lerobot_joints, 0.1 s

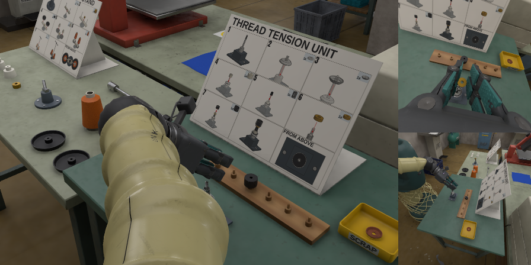R joints 145 51 47 130 -113 -60 -95, 705 -216 131, 75 -2 -66, -3 -100 0, 19. Torso joints 430. Camera 251 -683 620, 56 63 -54, 75 -67 0
{"j1.pos": 145.3, "j2.pos": 51.3, "j3.pos": 47.0, "j4.pos": 130.3, "j5.pos": -113.3, "j6.pos": -60.3, "j7.pos": -94.8, "grip.pos": 17, "t1.pos": 430.0}

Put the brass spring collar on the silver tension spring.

{"j1.pos": 145.8, "j2.pos": 51.4, "j3.pos": 46.9, "j4.pos": 131.8, "j5.pos": -113.7, "j6.pos": -60.8, "j7.pos": -93.6, "grip.pos": 12, "t1.pos": 430.0}
